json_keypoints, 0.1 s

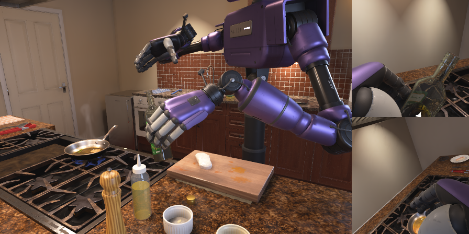R 623 42 468, 26 77 -58, 94 -34 -4, 168, tips 26 -19 216, 37 182 218, 7 183 219, -22 184 213, -49 181 180. L 675 419 198, 45 -43 -78, -81 -57 -16, 55, tips 27 -42 218, 37 -122 220, 7 -123 220, -22 -118 213, -48 -120 191. Camera 794 1336 504, -20 -95 -25, -98 21 -3
{"right": {"points": [592.4, -50.9, 537.2, 535.2, 74.1, 471.4, 711.7, 10.0, 464.4], "thumb": [26.2, -18.5, 216.2], "index": [36.9, 182.3, 218.3], "middle": [7.0, 183.1, 219.3], "ring": [-21.9, 183.8, 212.8], "little": [-49.1, 180.7, 180.0]}, "left": {"points": [620.6, 470.5, 291.8, 644.7, 397.4, 192.4, 705.3, 440.1, 204.1], "thumb": [26.5, -41.6, 217.6], "index": [36.9, -122.5, 219.8], "middle": [6.8, -123.1, 219.6], "ring": [-21.7, -118.3, 212.7], "little": [-48.1, -119.5, 191.3]}}

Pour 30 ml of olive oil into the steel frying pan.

{"right": {"points": [591.8, -51.0, 537.3, 535.2, 74.2, 471.2, 711.5, 9.3, 464.6], "thumb": [26.1, -18.5, 216.2], "middle": [6.9, 183.1, 219.3]}, "left": {"points": [579.7, 500.3, 288.5, 609.6, 425.4, 194.7, 658.4, 459.6, 202.2], "thumb": [29.4, -77.4, 208.4], "index": [36.2, -102.3, 215.2], "middle": [7.7, -111.2, 216.5], "ring": [-21.8, -113.9, 211.8], "little": [-48.1, -118.7, 191.3]}}
